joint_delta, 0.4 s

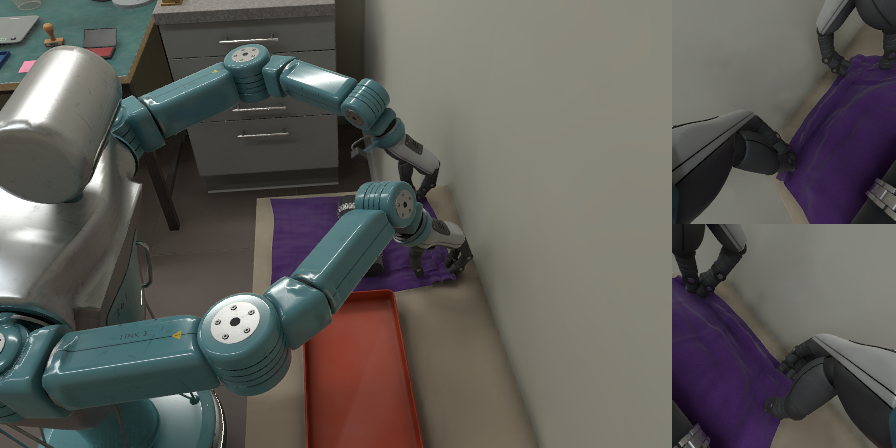R joints 118 6 -93 60 -108 66 -133, 726 3 15, 1 0 -100, 98 21 1, 40, tips 15 19 124, 21 75 125, 4 74 125. L joints 119 36 -92 80 75 -63 37, 719 188 18, 1 0 -100, -98 20 -1, 0, tips 14 -42 125, 21 -50 126, 4 -48 126. Torso joints 104. Base. Camera 545 -572 717, 1 70 -71, 100 -4 -2

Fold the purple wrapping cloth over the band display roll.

R501507498518496503512486t501506500i500493500m500492500 L500500500499500500499500t501491498i499505498m501504498 B500500500
